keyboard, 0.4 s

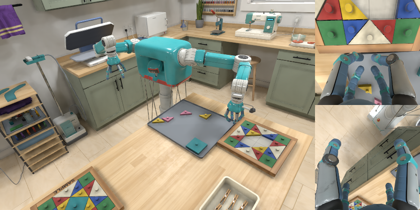R -323 490 1134, 0 100 0, 72 0 -69, 126, tips 0 -73 123, 72 0 123, 0 72 123, -72 0 123. L 361 684 803, -1 100 -1, -7 -1 -100, 26, tips 0 19 123, 20 0 123, 0 -20 123, -19 0 123. Base. Camera 766, -5 56 83, 100 10 0

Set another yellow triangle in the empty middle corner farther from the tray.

L> a65 w61 e2
